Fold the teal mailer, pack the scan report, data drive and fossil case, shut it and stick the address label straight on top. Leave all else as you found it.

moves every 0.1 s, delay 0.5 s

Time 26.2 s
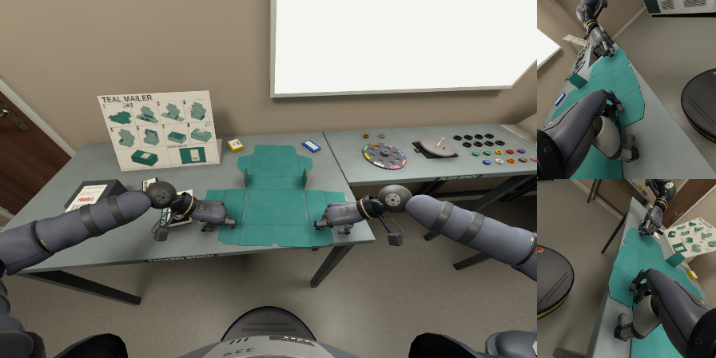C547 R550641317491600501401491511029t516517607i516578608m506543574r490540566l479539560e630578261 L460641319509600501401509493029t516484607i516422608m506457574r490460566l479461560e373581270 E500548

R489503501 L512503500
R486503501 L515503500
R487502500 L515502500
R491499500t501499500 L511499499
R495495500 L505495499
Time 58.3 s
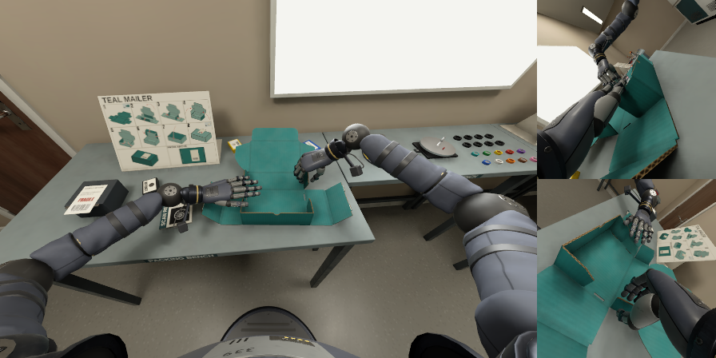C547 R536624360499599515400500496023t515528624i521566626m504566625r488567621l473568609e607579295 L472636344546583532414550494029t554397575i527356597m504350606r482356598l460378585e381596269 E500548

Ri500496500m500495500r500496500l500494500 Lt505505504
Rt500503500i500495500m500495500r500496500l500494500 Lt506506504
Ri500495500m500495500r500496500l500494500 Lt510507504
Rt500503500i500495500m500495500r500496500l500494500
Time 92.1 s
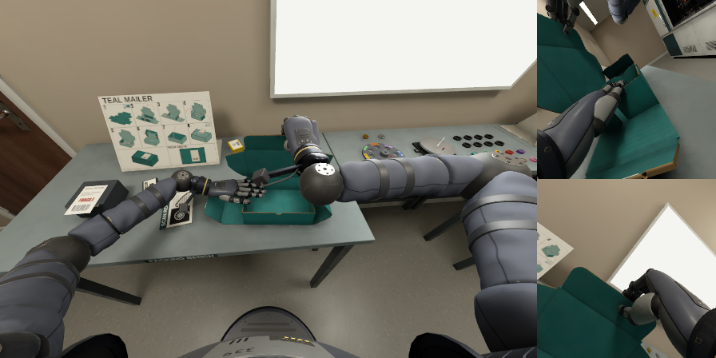C547 R512573353493567574491426566002t515535624i521553625m503550625r488549622l473555609e599562305 L476640343549587491413549497028t550395575i527356597m504350606r482356598l460376584e393598284 E500548

R499500507497501500500t500502500i500499500m500499500r500499500
R499499511495501500500t500499500i500501500m500501500r500501500l500501500 Ll499503504
R499498513494501500500t500498500i500502500m499503500r500503500l500503500 Lt501500500l499504504
R499498513494501500500t500497500i500503500m500504500r500505500
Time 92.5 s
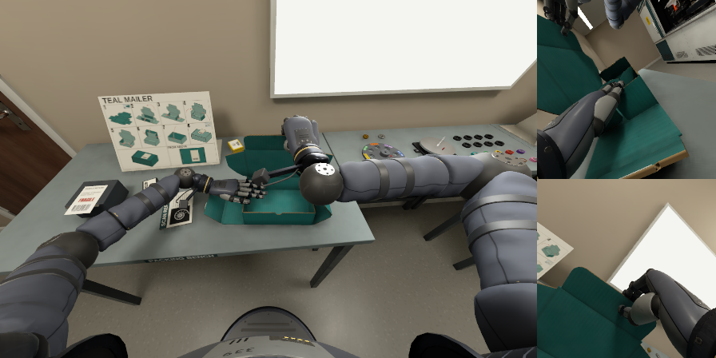C547 R512573353493567574491426566002t515535624i521553625m503550625r488549622l473555609e599562305 L476640342549587490413549500027t550395575i527356597m504350606r482356598l460376584e393598284 E500548

R500498512494500500500t500495500i500507500m500507500r500507500l500504500
R500494512494500500500t500493500i500510500m500512500r501509500l500509500
R501483509496501500500t500497500i500508500m500510500r500508499e499485502 Lm500501500
R503474507496500501500r500508499l500506500e502481500 Lm500497496
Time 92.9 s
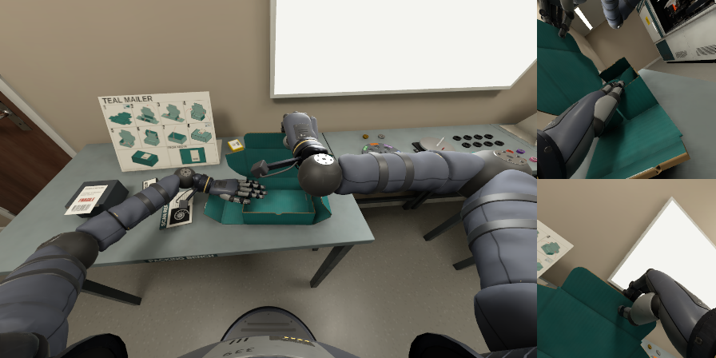C547 R512572356493572570492430571005t515533624i521555626m503552625r487551622l473557609e598560306 L476640343549587491413549500027t550395575i527356597m504350606r482356598l460376584e393598284 E500548

R510472506494498503500t501499500i500503500m501504501r500508500l500505500e512483493 Lm500496495e501500501
R520480503492496506500m501503500
R533500497490493509500r500503500 Ll500502503
R541519493489491512500m500501500
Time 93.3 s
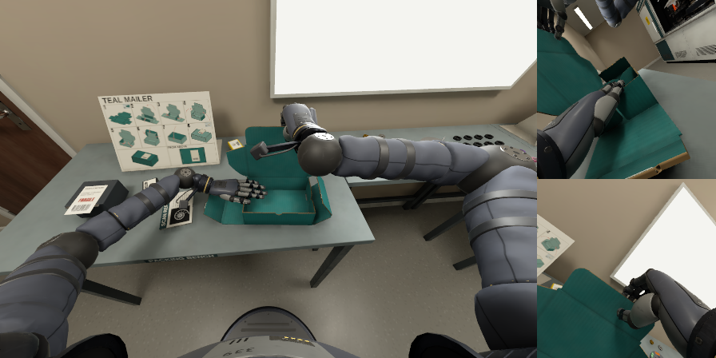C547 R512568360494577564493436577021t514527624i521564626m503563625r488560622l473565609e598556306 L476640342549587490413549500026t550394574i527356597m504351607r482356598l460377585e393598284 E500548

R544527491489491513500 Lt500501502
R543528491489491512500 Ll500503503
R541528491489489511500
R539528491491487509500t500494500i500505500m500505500r500505500l500505500 Lt500501501
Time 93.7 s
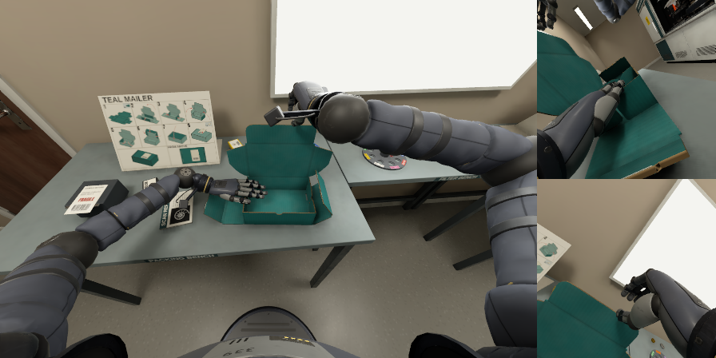C547 R520561360484583553493445583025t515527624i521567626m504567625r488568622l473570609e609553299 L476640342549587490413549500026t551394574i527356597m504350606r482356598l460377585e394598284 E500548

R533524492495484505500t500487500i500514499m500513500r500513500l500513500
R526520493498482501500i500512500 Ll500502503
R519516494501482498500
R514514495503482496500 Ll500502503
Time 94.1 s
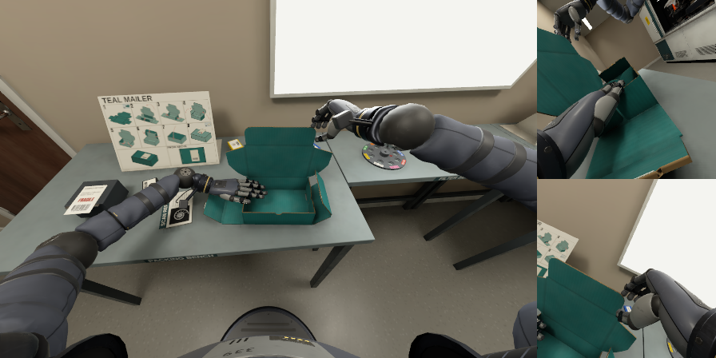C547 R538573355462585535489458590026t515526624i521568626m504567625r488568621l473570609e628559275 L476640342549587491413549500027t550394574i527356597m504350606r482356598l460378586e393598284 E500548

R511513496504482495500 Ll499502503
R511512496504481495500 Ll499502502
R511513496504481495500
R510512496505481496500 L499509500497500502500l499503504
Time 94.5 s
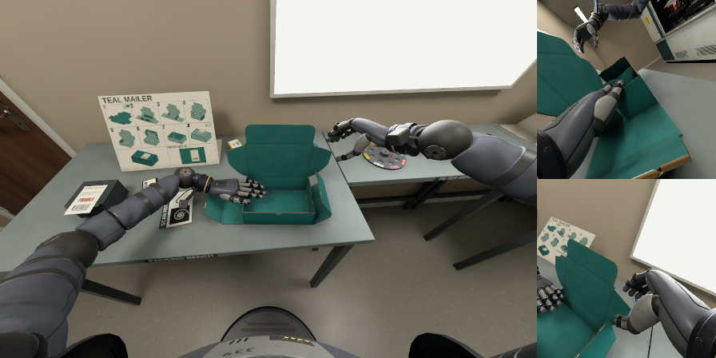C547 R550582351452585521468460586051t515514624i521580626m504580625r488580621l473582609e634558261 L476640342549587490413549500027t550395574i527356597m504350606r482356598l460377585e393598284 E500548

R509512496505482496500 Lt500500501l499503503
R510512496504482495500
R510512496504482495500e498503506 Ll499501501
R510512496505482495500e497503508 Lt500501501l499502502
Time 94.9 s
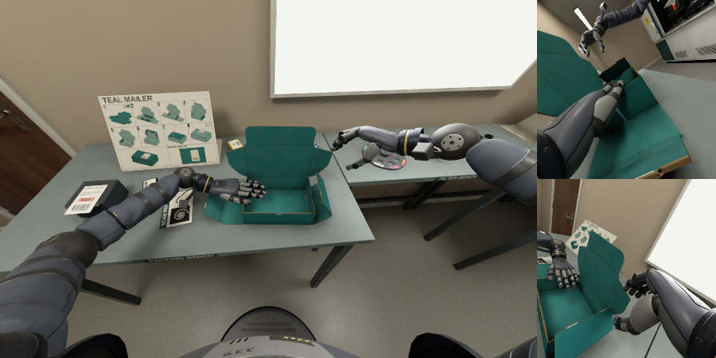C547 R555587348454588513443459571052t515513624i521581626m504580625r488581621l473583609e634560259 L476640343549587491413549501027t551395574i527356597m504350606r482356598l460377585e393598284 E500548

R511512495505482495500e497503508 Ll499503502
R511512495504482495500 Lt499500501
R511512496504482495500 Lt501501501
R510512496504482495500 Ll500501501
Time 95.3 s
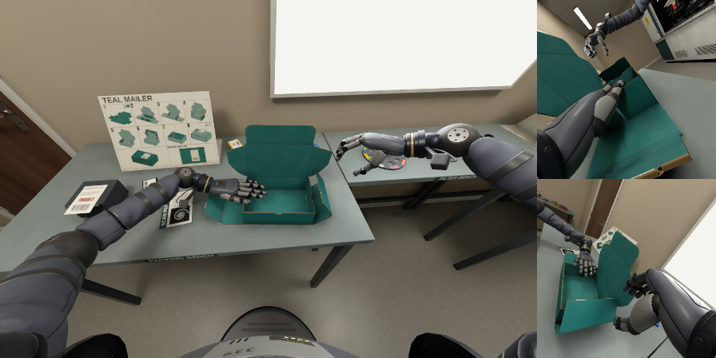C547 R560592345457590507424459550052t515513624i521581626m504580625r488581621l473583609e634562261 L476640343549587491413549501027t551395574i527356597m504350606r482356598l460377585e393598284 E500548

R510511495504483495500 Lt499501501l500500501
R509510496504484495500 Lt500501501
R507508497503488496500
R504506499502492497500 Ll501503504
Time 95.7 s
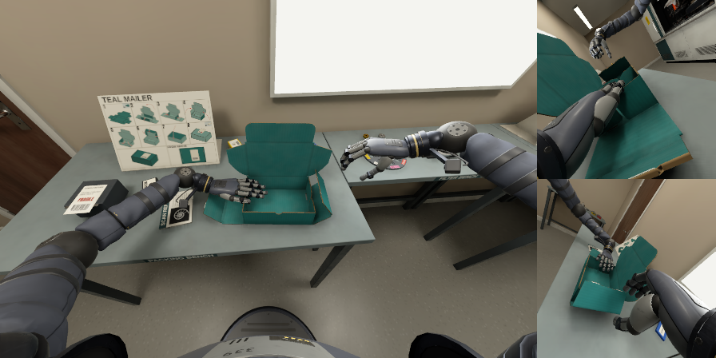C547 R565597342462592503411462524052t515513624i521581626m504580625r488581621l473583609e632563265 L476640343549587490413549500027t551394574i527356597m504350606r482356598l459378585e393598284 E500548

R502503500 Lt501501502l501503504
R501501501500499500500
Lt500501502l500504504
hold
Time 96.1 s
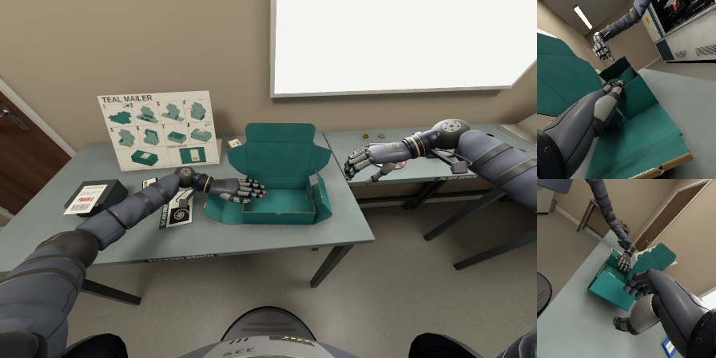C547 R569601340468595500405468501052t515513624i521581626m504580625r488581621l473583609e630565269 L476640343549587490413549500027t550395574i527356597m504350606r482356598l459376583e393598284 E500548

R497503501499500501500 Ll500503504
R489511501499500504500 Lm500501500
R481519501499501507500 Lm500497496
R475524501499501510500 Lm500496495
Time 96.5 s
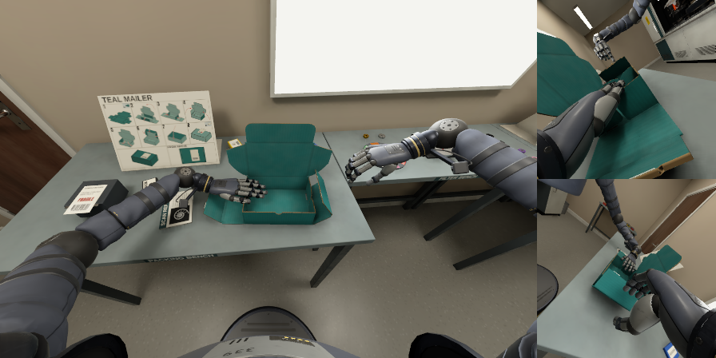C547 R570602340468595500405468497052t515513624i521581626m504580625r488581621l473583609e630565270 L476640343549587490413549500027t551395574i527356597m504350606r482356598l460377585e393598284 E500548

R472524501499500511500 Lt500500501
R471520501499500509500e493513507
R471514501500500506500
R470508501
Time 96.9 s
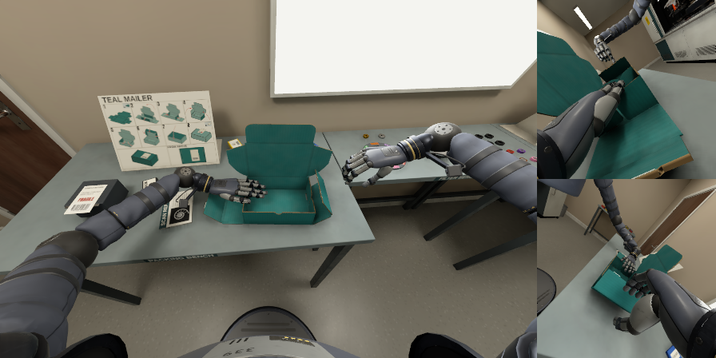C547 R565606340463593499407463498052t515513624i521581626m504580625r488581621l473583609e629568271 L476640343549587490413549500026t550395575i527356597m504352608r482356598l461377585e393598284 E500548

R470506501500500501500 Lt501501500l499503503
R469507501
R471510501
R474513501500501498500e492504511 Ll499502502
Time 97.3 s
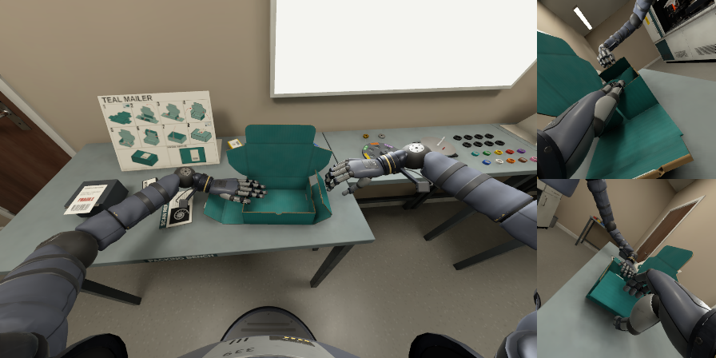C547 R552615340451587498413451498052t515513624i521581626m504580625r488581621l473583609e626574273 L476640343549587491413549501027t551395575i527356597m504350606r482356598l461377585e393598284 E500548

R478514501500501495500t500501500i500495500m500495500r500495500l500496500 Lt500501501
R486511501501500491500m500495500
R493509500501500488500t500501500i500495500m500495500r500495500l500496500
R498509500500500487500i500494500m500500499r500495500l500496500 Lt501501502
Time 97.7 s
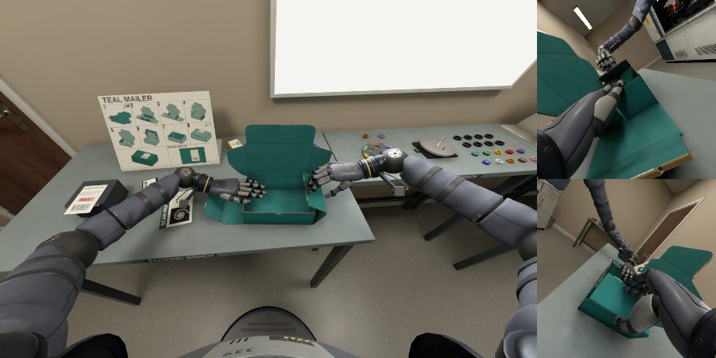C547 R539618340450587498413450498052t515513624i521580626m504580625r488581621l473583609e622578277 L476640343549587491413549501027t551395574i527356597m504350606r482356598l460378586e393598284 E500548

R499510500500500488500i500494500m500501500r500495500l500496500 Lt503502502
R500510501500500491500t500507500i500496499m500498500r500495500l500494500 Lt501501502
R500509501500500493500t500508499m500497500
R501509501500500494500t500508499i500498499m500496499r500497500l500496500 Ll500502502
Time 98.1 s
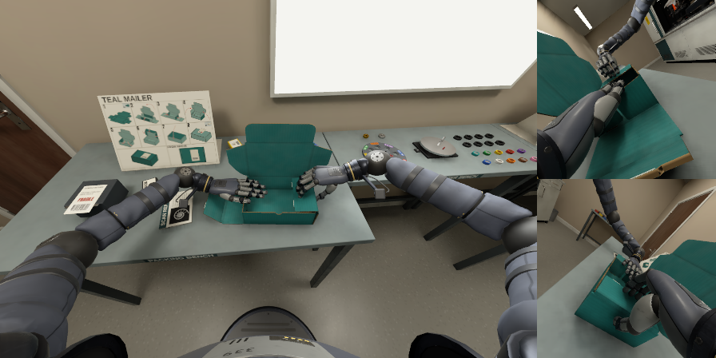C547 R533622340462592499408462498048t515513624i521576626m504577625r488576621l473579609e620577282 L476640343549587490413549500027t551395574i527356597m504350606r482356598l460378585e393598284 E500548

R502508501500500495500i500496500m500496500r500497500l500497500 Lt499500501
R502508501500500497500i500495500r500497500l500497500
R502507500500500497500t500504500m500497500r500497500l500497500 Ll500501502
R502506500t500504500m500497500r500497500l500497500
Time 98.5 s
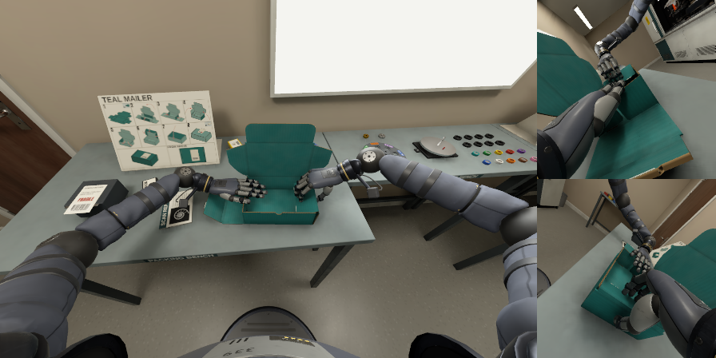C547 R534626340475597499403475498040t515518624i521571625m504575625r488570621l473572609e619574284 L476640343549587490413549500027t551395574i527356597m504350606r482356598l460378585e393598284 E500548

R502505501t500504500i500497500m500497500r500497500l500497500 Ll500502503
R502505501500500499500t500505500i500496500m500497500r500497500l500497500
R502503501t500506499i500495499m500497499r500499500l500497500
Rt500507499i499494499m500496500r500499500l500497500
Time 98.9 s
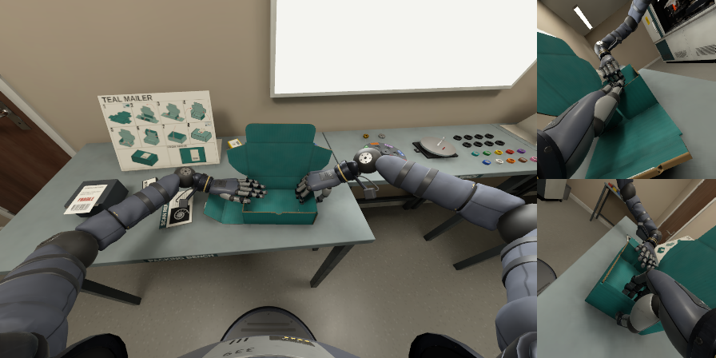C547 R535629340481598499402481498032t515523623i521568625m504571625r488567621l473569609e618574285 L476640343549587490413549500027t551395574i527356597m504350606r482356598l460377585e393598284 E500548

Rt500507499i499493499m500496500r500499500l500497500 Ll499503503
Rt501507499i500492499m500496500r500498499 L500501501500500500500
Rt501509498i500491498m500496499r500498499l500497500 Ll499503503
Rt501511497i500490497m500495499r500498499l500497500 Lt500501501l500502502
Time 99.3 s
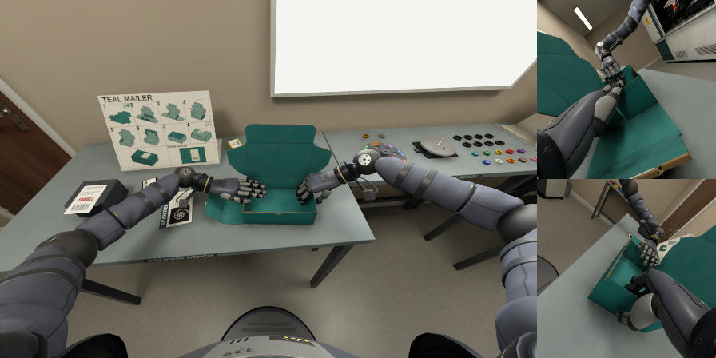C547 R535631339482598500402482498023t515528623i521565625m504567625r488564622l473565609e618574285 L476640343549587491413549501027t551395574i527356597m504350606r482356598l460376584e393598284 E500548

Rt501513496i499489497r500499500l500497500 Ll500501501
Rt501514496
Rt501515496i499488497m500495499
Rt501516495m500495498r500499500l500499500 L500502499498500501500
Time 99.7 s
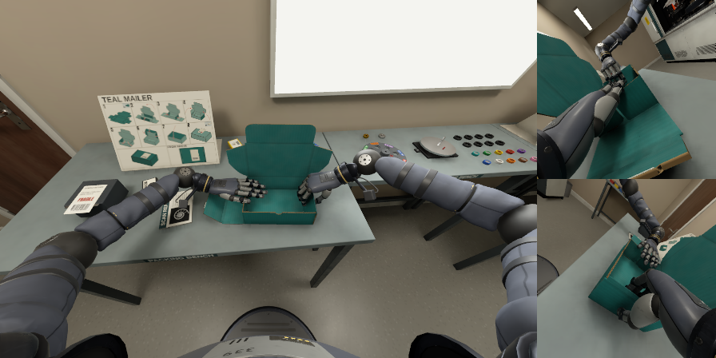C547 R535631339482598499402482498018t516530624i521563625m504564625r488563621l473562609e618574285 L476639343549587492413550501027t551395574i527356597m504350606r482356598l460379587e393598284 E500548

R501502501t501518494i500487496m500494498l500498500 L500504498l500499500
R502503502t502519494i500486496m500493498r500499500l500497500 L499505497497500502500m500501500
R502503502t502520493i499485495r500498500 L499505498m500497496l500499500
R502504501 Lm500496495l500501501
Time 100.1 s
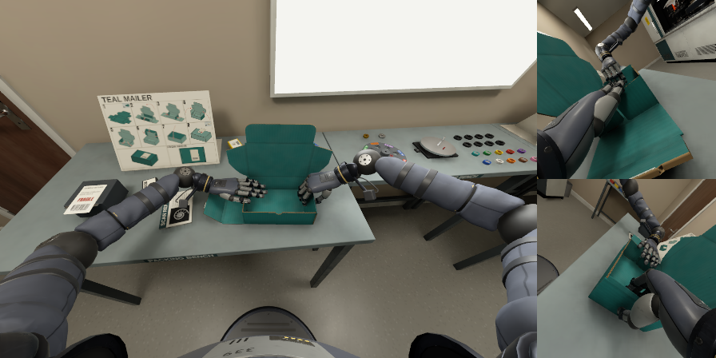C547 R535631339482598499402482498016t515531623i521562626m504562625r488562621l472559609e618574285 L476639343549587491413550501027t550395575i527356597m504350606r482356598l460379587e393598284 E500548

R503504501t502521492i499484494m501493497r500498499l501497499 Lt504500500
R503504502 Lt505500499
R502505502500500500500t502522492i499483494m501492497r500498499l501496499
R502505501t502522492i498482493 Ll501502502
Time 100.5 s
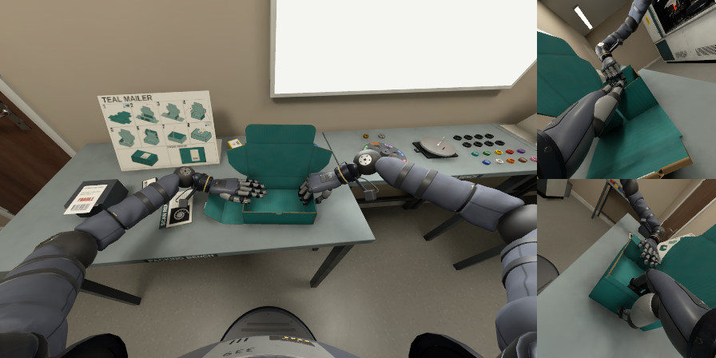C547 R536631340482598499402482498013t516533623i522561626m504561625r488561621l472558610e618574285 L476639342549587490413549500026t550395575i527356597m504352608r482356598l460375583e393598284 E500548

R503505501 Lt502501500
R503506501498500501500t502522491m500492496l501496499 Lt501501500l501502502
R503508501494499505500 Ll500501501
R503510500491498508500 Lt499500500l500502501
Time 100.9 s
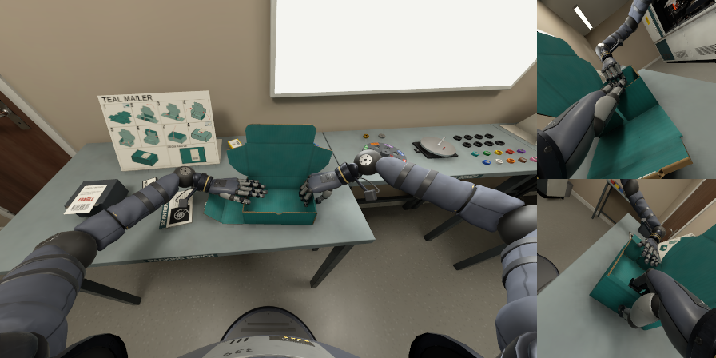C547 R536631340482598500402482498010t516535622i522560626m504560625r488560621l472558610e618575285 L476639342549587491413549500028t555396574i527356597m504350606r482356598l460376584e393598284 E500548

R503512499489498509500 Ll500502501
R502514498488497509500t502519493i499482493l501495498 Ll500501500
R501516497488497509500 Ll499501499
R500517496490498507500t503519493i499484494m500494498l500496499 Ll499500498
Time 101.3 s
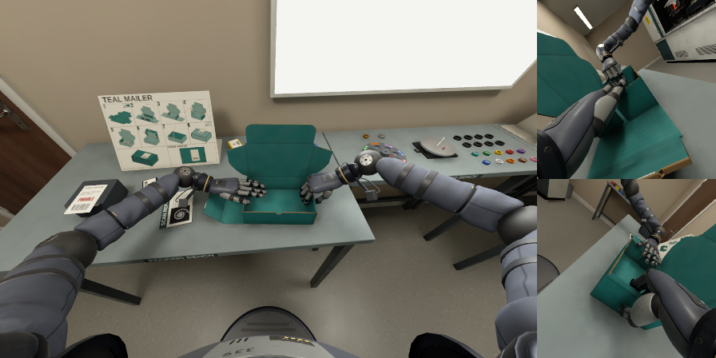C547 R537632340479598497402479497007t515537622i521559626m504559625r488560620l472558610e618576285 L476639343549587491413549500029t556396574i527356597m504350606r482356598l461377585e393598284 E500548

R500520496t503519492r500499500l500498500 Ll499499497
R500523496 Ll500500498
R499526496 Ll500499497
R499528496 Ll500498496
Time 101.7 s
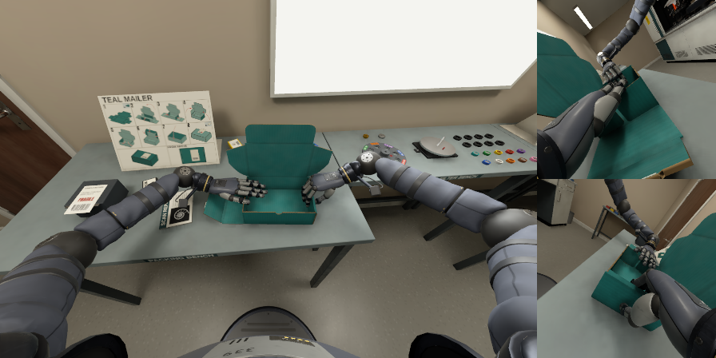C547 R537632340466592482406465496004t515539621i521558626m504558624r488559620l473558609e614581287 L476639343549587491413549500028t556396574i527356597m504350606r482356598l460377585e393598284 E500548

R499530496 Ll500498496
R499532496 Ll500498496
R499533496 Ll500499496
R499533496 Ll500498496
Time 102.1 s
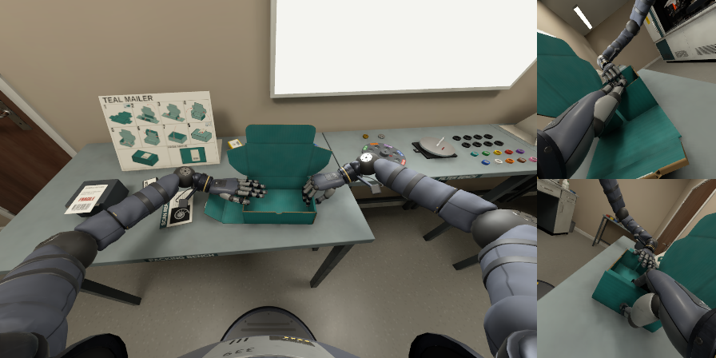C547 R538633340465592481407463495003t515540620i520558625m504557624r488558620l473560610e613582288 L476639343549587491413549500028t555396574i527356597m504350606r482356598l459376584e393598285 E500548

Ll500498495
Ll500498495
Lt500500501l501498495
Ll501499495
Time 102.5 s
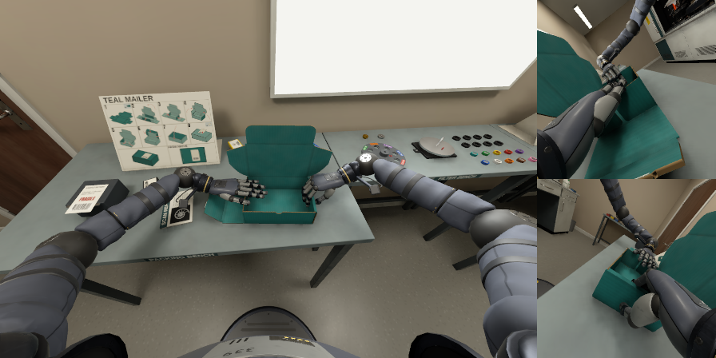C547 R538634341465592482407464495003t516540620i520558625m504557624r488558620l473560610e613582289 L476639343548587490413549500028t555396574i527356597m504350606r482356598l459374581e393598285 E500548

hold
Lt500501501l500501500
Lt501501502l500503505
Ll500504507
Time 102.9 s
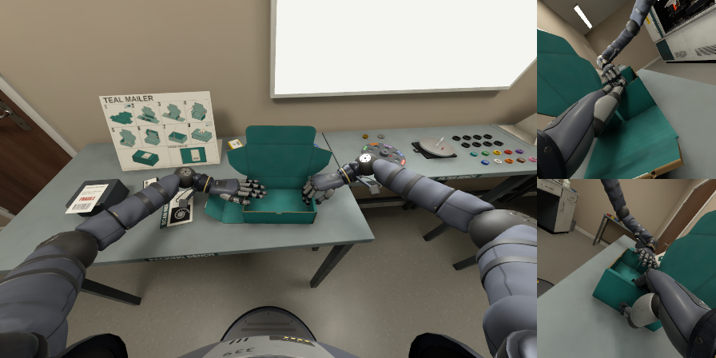C547 R538634341465592482407464495003t516540620i520558625m504557624r488558620l473560610e613582289 L476640343548587490413549500028t555396574i527356597m504350606r482356598l459372579e393598286 E500548

hold
R499530495t501514495i500487495m500496498r500499500l500497499 Lt501502502m500501500l500502503
R499526495t500506498i500495498m500498499r500499500l500499500 Lt500501502m500497496l500502503
R499520495t500499500i500501500m500501500r500501500l500501500 Lm500496495l500502503
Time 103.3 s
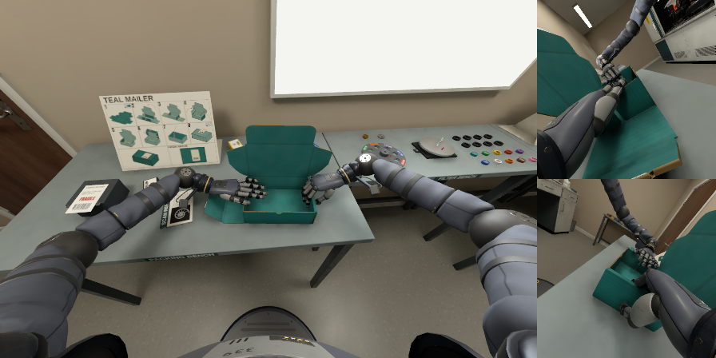C547 R538634341465592481407464495003t516540620i520558625m504557624r488558620l473560610e613583289 L476640342548587489412548499028t555396574i527356597m504350606r482356598l460373577e394598286 E500548

R499514496t500498500i500502500m500502500r500503500l500502500e499503499 Lt500501502l500501502
R500506496t500498500i500503500m500504500r500504500l500502500 L500503502t500501502l500499500
R501500497497502498500t500498500i500504500m500505500r500505500l500503500 L500494501t500501502l500500501
R500497498499502494500t500486503i500515500m500514501r500511501l499514499 L500483501t500501502l500502502
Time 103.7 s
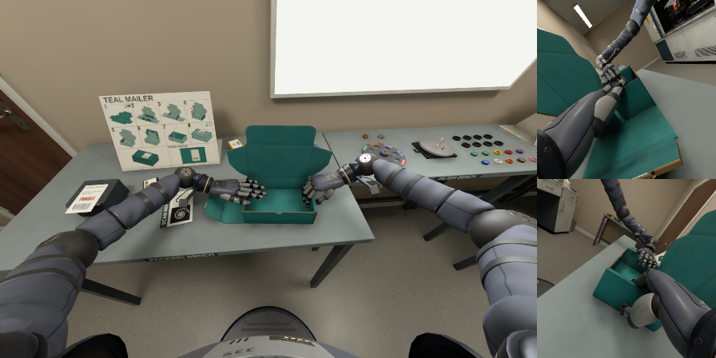C547 R538634341465592481407464495003t516540620i520559625m504557624r488558620l473561610e613582288 L476640342548587489412548499027t556396574i527356597m504352608r482356598l460376583e394598285 E500548

R500494499502502492500t500471503i500521500m500517501r500518501l500520500 L500471501t498500501
R499492499503502492500t499490503i501507500m500508501r500508501l500515500 L499462500t498499499
R499495499502501494500t499491501i501504500m500506500r500507500l501505499 L498455499l500499499e489480504
R499499500502500496500t499491500i500507500m500511500r500511500l501505499 L494450500501501501500e488476505
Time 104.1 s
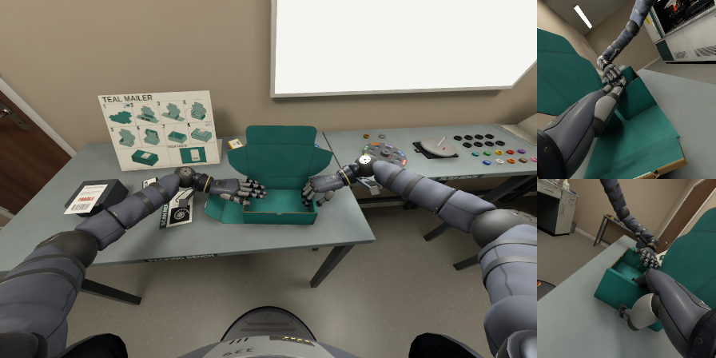C547 R537634338467592479406466497012t516535620i520562625m504561624r488562620l472565610e614581287 L476639342548587489412548500029t558397575i527356597m504350606r482356598l460376584e393597284 E500548

R498501501502500496500t500491500r500511500 L481455501502502503500e485476500
R497501501503500495500 L467464500503502505500e483476495
R496500501504500493500i500502500l500501500 L456474500504502506500e481478490
R495500500505501492500 L452481499505503507500
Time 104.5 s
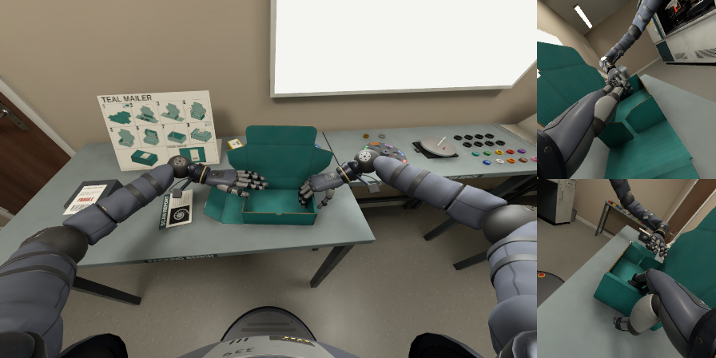C547 R538632338477596482403477498043t515517624i521576625m504575625r488575621l472583610e615577287 L476623342548587489412548499029t555397575i527356597m504350606r482356598l460378585e389591285 E500548

R495501501505501491500 L458487499504503507500
R496501502505500491500 L468490500503502505500
R496502501504500491500 L483495501502501503500
R496502501504500491500e496490507 L494499501
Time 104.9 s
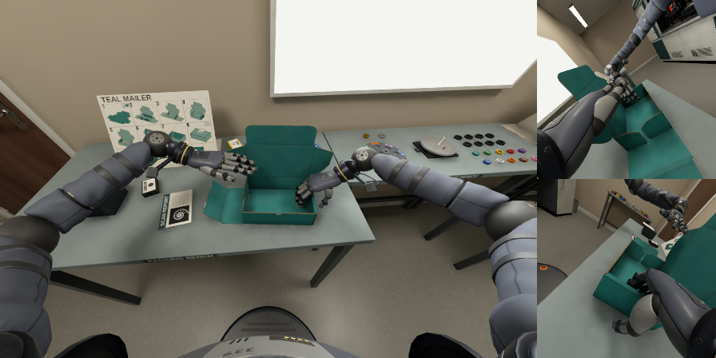C548 R537632338485598487401485497062t515508624i521585625m504586625r488586621l473588609e615575288 L463606342541591492409542504029t555397575i527356597m504350606r482356598l460377585e381580283 E500548

R496501501504500492500
R497501501504500494500
R497501500503500496500
R498501500502500496500
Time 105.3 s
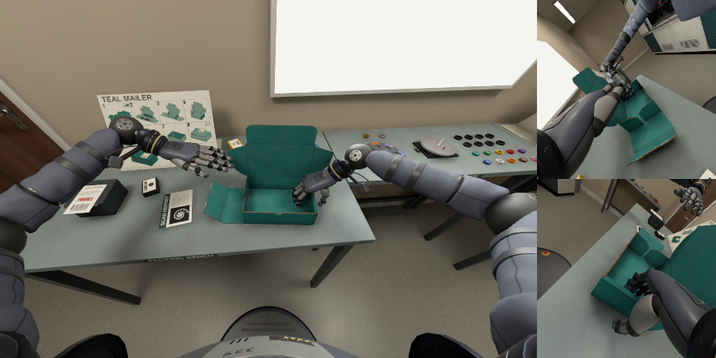C548 R535632339499600494400498497063t515508624i521585625m504586625r488586621l473588609e614572290 L448601342534594496407534509029t555397575i527356597m504350606r482356598l460377585e377575279 E500548

R499504500
R499508500
R500510500
R501510500
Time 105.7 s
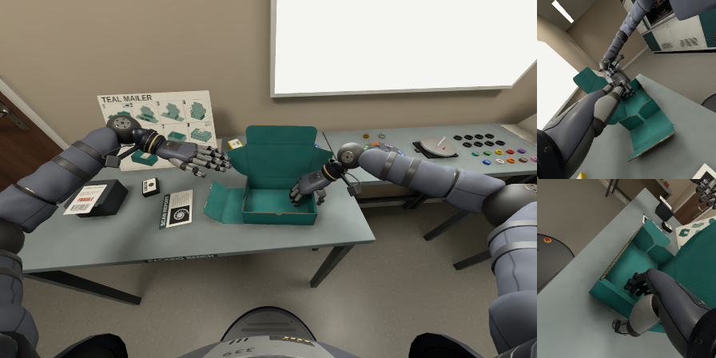C548 R534633340508600499400508497063t515508624i521585625m504586625r488586621l473588609e612569293 L448602342534594496406534509029t555397575i527356597m504350606r482356598l460377585e377575280 E500548

R501510500
R502514499i500501500
R502514500i500502500
R503514500i500504501m501501501 Lm500501500
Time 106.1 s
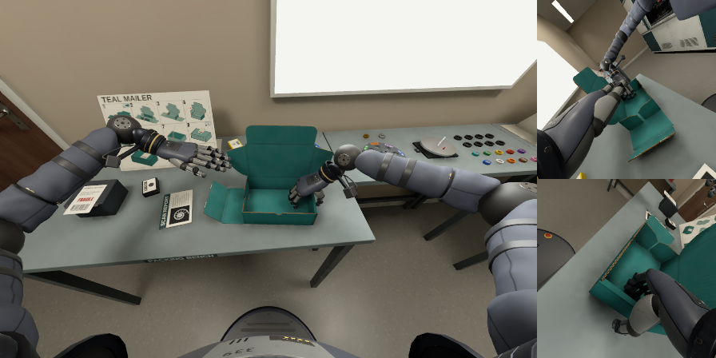C548 R534636340510599500401510497062t515508624i521585625m504586625r488586621l473588609e612570293 L448602342534594496406534509029t555397575i527356597m504350606r482356598l460377585e377575280 E500548

Lm500497496
Ri500505501m500502501 Lm500496495
Ri500506501m500503501
Ri500507501
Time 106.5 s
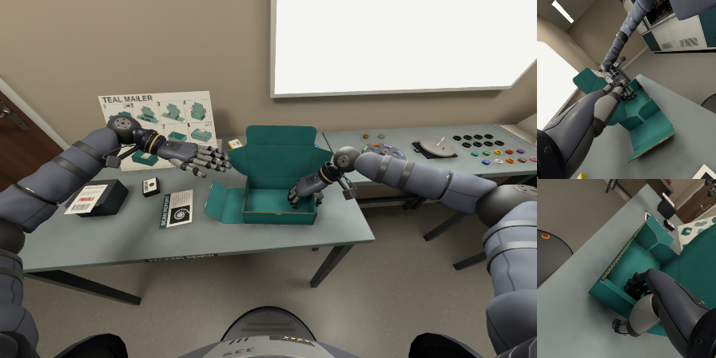C547 R533636341508600501400508498061t515508624i521583625m504584624r488586621l473588609e612571294 L448602342534594496406534509029t555397575i527356597m504350606r482356598l460377585e377576280 E500548

hold
Ri500508500m500503501 L500501503
Rm500503501
Ri499508500
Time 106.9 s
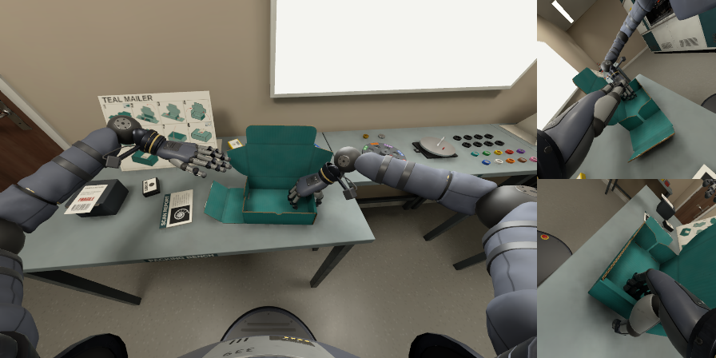C547 R533636341507600501400507498061t515508624i521582625m504584625r488586621l473588609e612571294 L448602342534594496406534509029t555397575i527356597m504350606r482356598l460377585e377576280 E500548

Ri499509500
Rm500503501
Lt502501500i500502502
Ri499510500 Lt517516509i498509509m500502501r500501501
Rm500503502 Lt522544528i496519518m500516511r502509509l502503504
